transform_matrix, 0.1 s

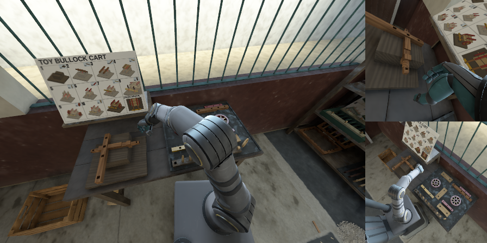R 414 347 896, -6 2 -100, 48 88 -1, 41, tips 12 13 105, 18 66 106, 3 66 106. Base. Camera 17 157 1447, 65 -2 -76, -3 -100 0
matrix: -0.877 0.477 -0.056 0.414 0.476 0.879 0.018 0.347 0.058 -0.010 -0.998 0.896; gripper: 0.041; thumb: 0.012 0.013 0.105; index: 0.018 0.066 0.106; middle: 0.003 0.066 0.106
base: 0.000 0.000 0.000

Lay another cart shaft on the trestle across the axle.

matrix: -0.765 0.642 -0.043 0.447 0.642 0.766 0.018 0.290 0.045 -0.014 -0.999 0.887; thumb: 0.012 0.012 0.105; index: 0.018 0.065 0.106; middle: 0.003 0.066 0.105
